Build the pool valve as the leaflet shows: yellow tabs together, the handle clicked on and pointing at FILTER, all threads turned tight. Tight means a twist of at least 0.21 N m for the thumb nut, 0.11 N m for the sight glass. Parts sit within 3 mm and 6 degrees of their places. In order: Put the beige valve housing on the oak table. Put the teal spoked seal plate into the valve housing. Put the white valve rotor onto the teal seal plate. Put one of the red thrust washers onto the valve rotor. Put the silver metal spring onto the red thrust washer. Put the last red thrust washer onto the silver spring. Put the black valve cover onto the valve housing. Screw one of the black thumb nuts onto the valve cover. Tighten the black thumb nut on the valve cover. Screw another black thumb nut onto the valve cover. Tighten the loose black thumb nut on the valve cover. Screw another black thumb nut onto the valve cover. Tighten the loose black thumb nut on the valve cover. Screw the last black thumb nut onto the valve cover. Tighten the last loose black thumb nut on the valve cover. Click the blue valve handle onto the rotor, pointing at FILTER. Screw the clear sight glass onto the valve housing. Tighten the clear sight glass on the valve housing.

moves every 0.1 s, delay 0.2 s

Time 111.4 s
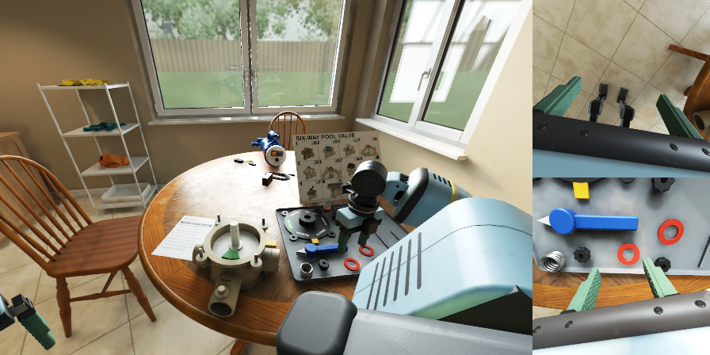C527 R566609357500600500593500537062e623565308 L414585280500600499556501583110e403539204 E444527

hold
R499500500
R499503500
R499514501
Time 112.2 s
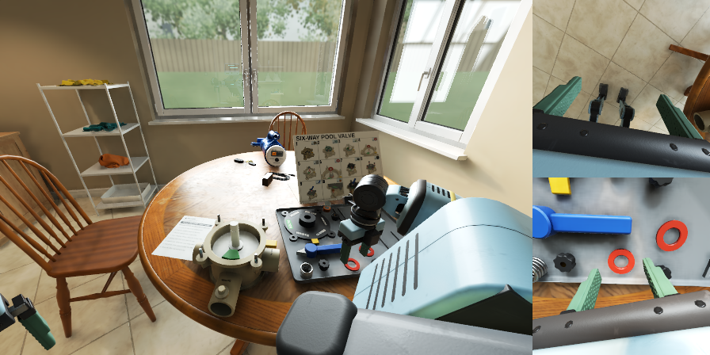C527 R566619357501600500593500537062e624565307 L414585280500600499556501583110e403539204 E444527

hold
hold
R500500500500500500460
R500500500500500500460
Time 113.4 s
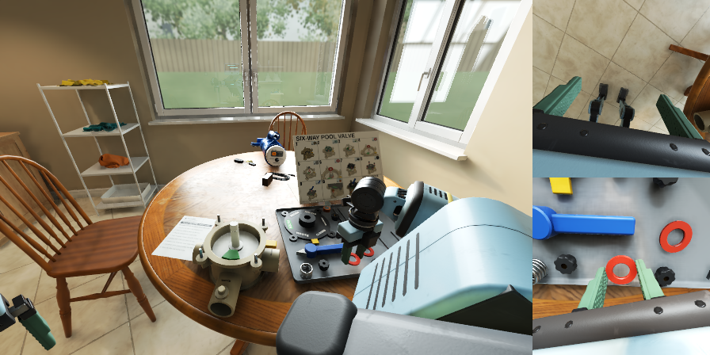C527 R560611357500600500593500537042e622565310 L414585280500600499556501583110e403539205 E444527

R453468500
R451472500
R450474500
R449475500
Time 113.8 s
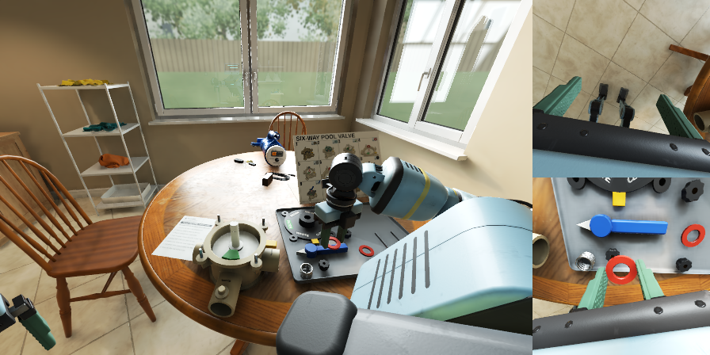C527 R540597357501600500593499537042e612559328 L414585280500600499556501583110e403539204 E444527

R449477500
R448479500500499501500
R447480500
R447481499
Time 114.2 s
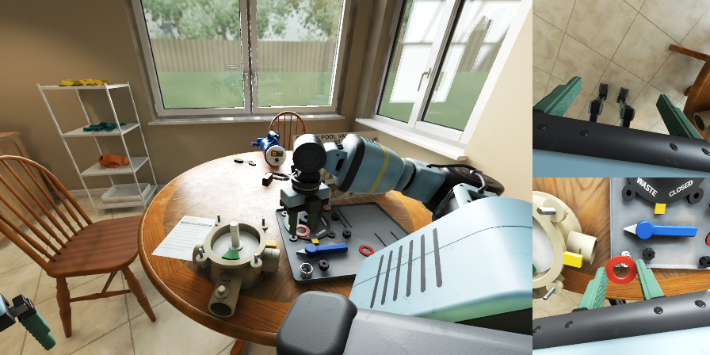C527 R521588358501600500593499538042e595547343 L414585280500600499556501583110e403539204 E444527

R446483499e452472519
R445485500e447477516
R447488500
R455494500
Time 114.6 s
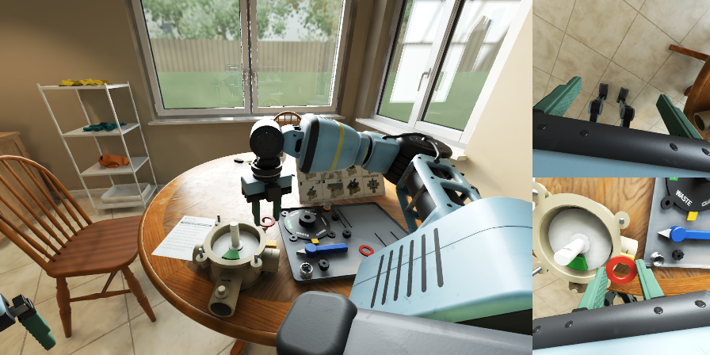C527 R494580358501600500593499538042e573535352 L414585280500600499556501583110e403539204 E444527

R466500500
R482502500
R494501500
R500500501
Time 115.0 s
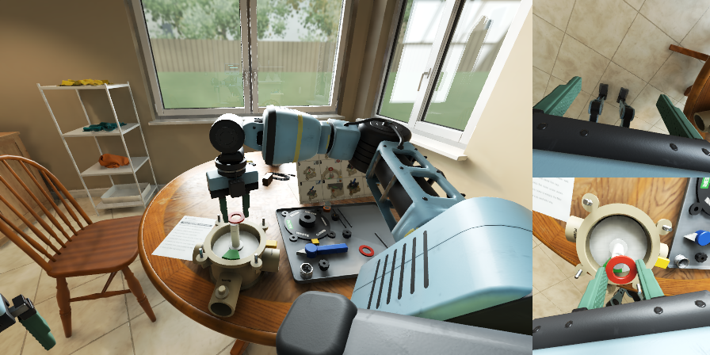C527 R482580358501600500593500538042e559530354 L414585280500600499556501583110e403539204 E444527

R501500501500499500500
hold
R500500500
R500501500
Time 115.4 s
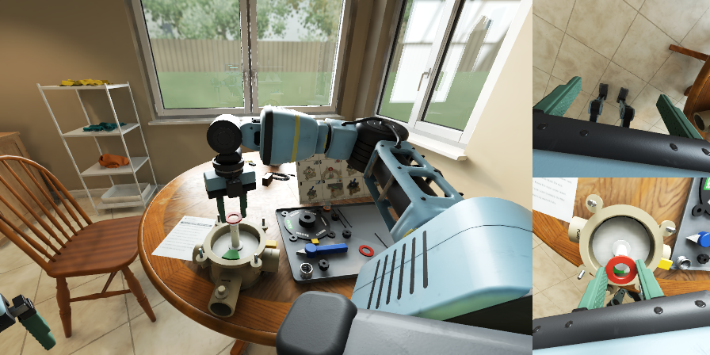C527 R482580358500600500592500539042e559530354 L414585280500600499557501583110e403539204 E444527

R500506500
R500513500
R500518500
R500520500
R500525500
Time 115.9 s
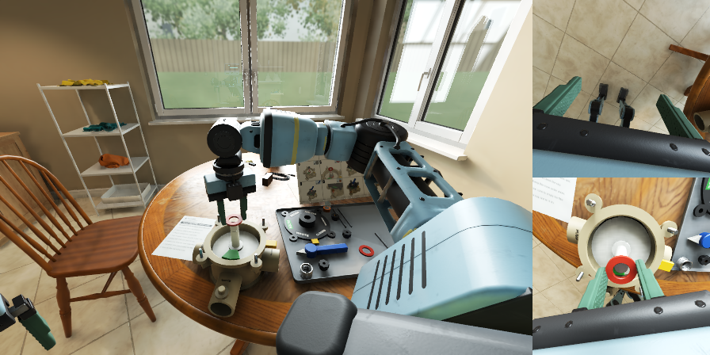C527 R482585358501600500592500539042e559531355 L414585280500600499556501583110e403539204 E444527

R500530500
R501530499
R500525500500500500500e498511502
R500519500
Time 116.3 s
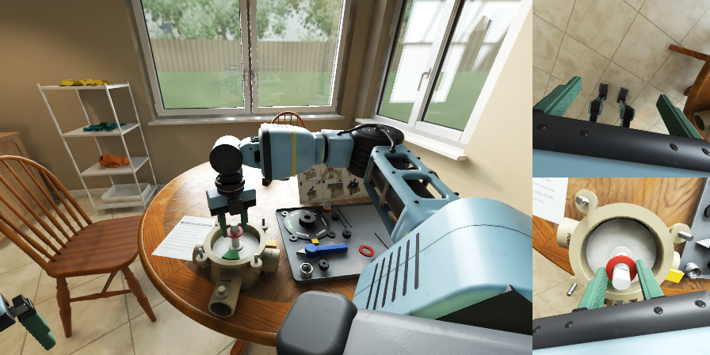C527 R482597358501600500592499539042e559534355 L414585280500600499556501583110e403539204 E444527

R500513500
R500506500
R500501500
hold
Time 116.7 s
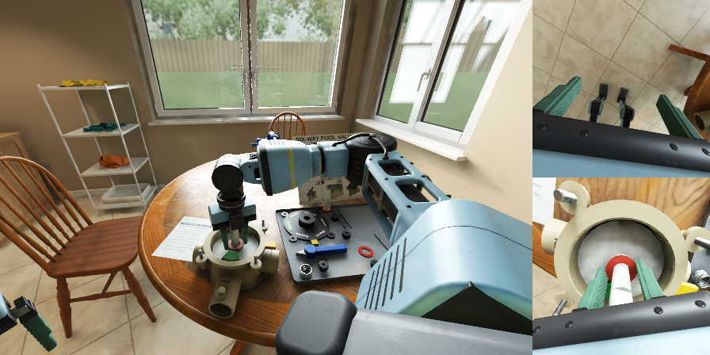C527 R482604358501600500592499539042e558538356 L414586280500600499556501583110e403539204 E444527

hold
R500500500500500500514
hold
hold
hold
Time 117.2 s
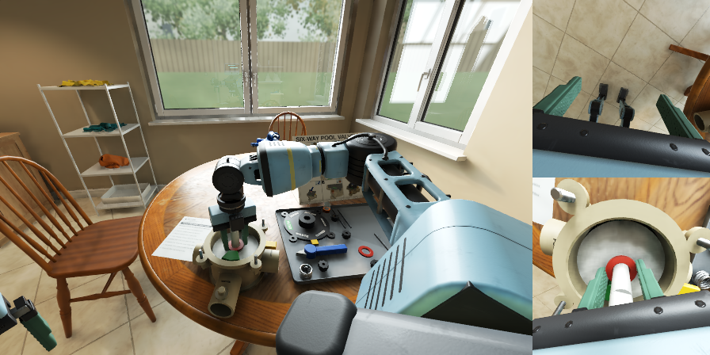C527 R482604358501600500592500539056e558538356 L414586280500600499556501583110e403539205 E444527

R500494500
R500483500
R500473500
R500469500
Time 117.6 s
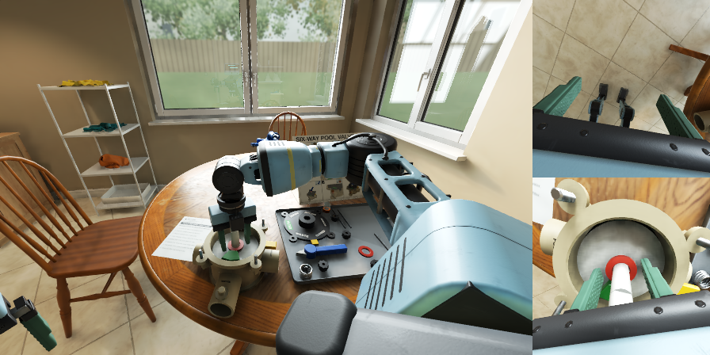C527 R482600358501600500592499539056e559537356 L414586280500600499556501583110e403539204 E444527

R503466499500498500500
R509464498500493500500
R518468497500484500500
R528478495500473499500e526503496
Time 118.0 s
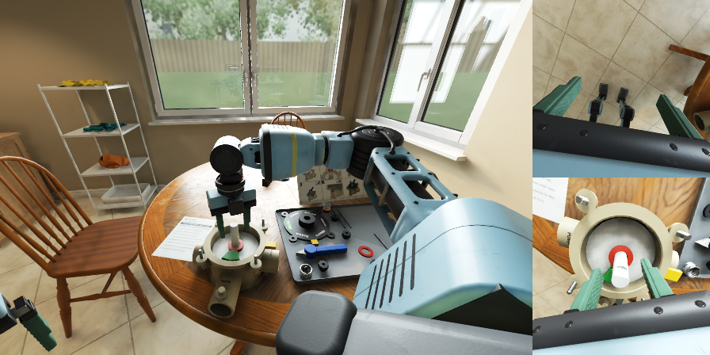C527 R483588358500600500591500541056e561532355 L414586280500600499556501583110e403539204 E444527

R532489494500465499500e528511496
R530496494500463499500
R526500495500463500500
R524503496500463500500
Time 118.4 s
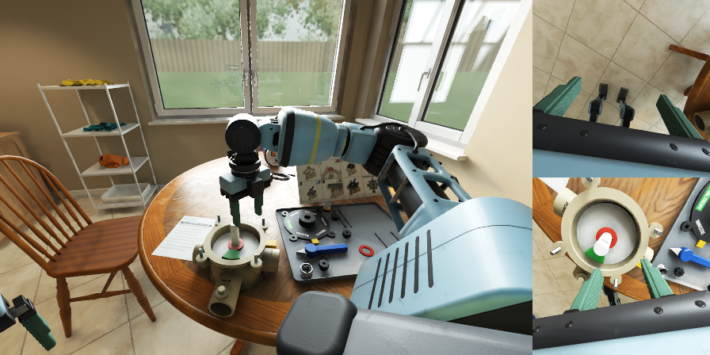C527 R496578355501600500561499579056e572534353 L414585280500600499556500583110e403539204 E444527

R523504496500463499500
R521505496500463499500
R520506496500463500500
R520507497500463500500
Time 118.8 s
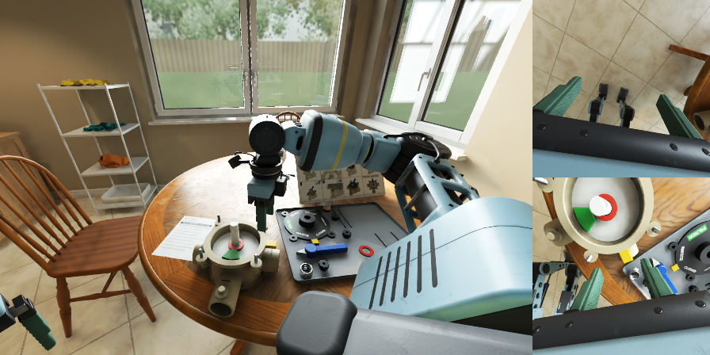C527 R505580353501600501517499599056e582539350 L414585280500600499556501583110e403539204 E444527

R520508497500463499500
R519508497500463499500
R518510496500463499500
R518511496500463500500
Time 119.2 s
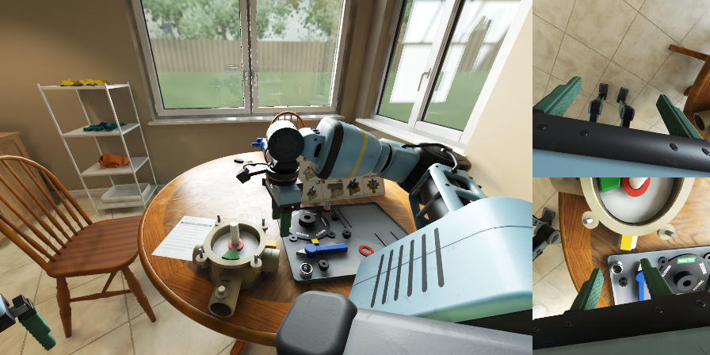C527 R515583352500600500456500590056e590543346 L414585280500600499556501583110e403539204 E444527

R518513497500463500500
R518514497500463500500
R517517497500463499500e517509489
R517520497500463499500
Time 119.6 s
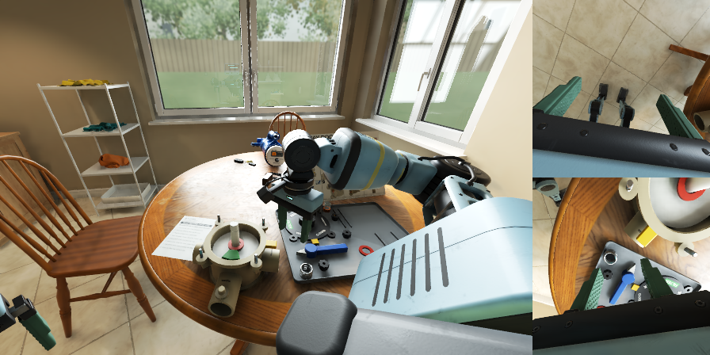C527 R522589350500600500415500553056e598549342 L414585280500600499556501583110e403539204 E444527

R517526497500464500500
R516532498500465500500
R513533498500472500500
R507528498500484500500
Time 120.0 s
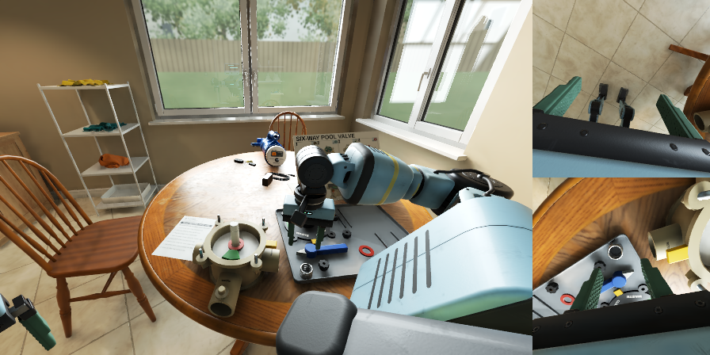C527 R529598349500600500400500508056e605554335 L414585280500600499556501583110e403539204 E444527

R503519499500493500500
hold
hold
hold
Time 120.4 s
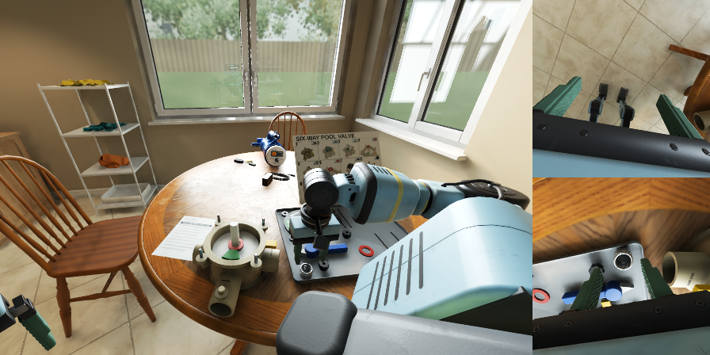C527 R532608348500600500401500486056e607555333 L414585280500600499556501583110e403539204 E444527

hold
R499500500500500500489
hold
R500500500
hold
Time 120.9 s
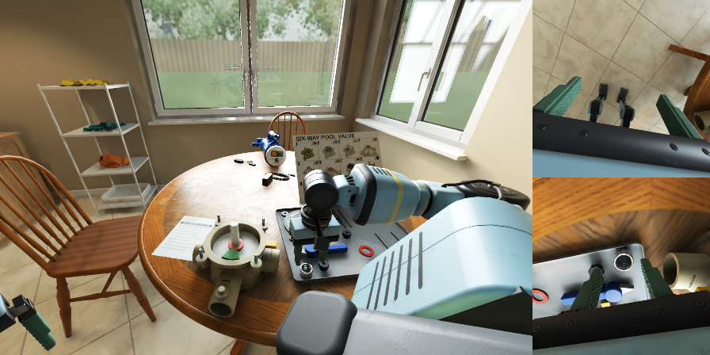C527 R532608348500600500401500486045e607555333 L414585280500600499556501583110e403539204 E444527

R500501500500499500500
R499507502500494500500
R499515504500489500500
R499519503500488500500
R499521502500490500500e498494503
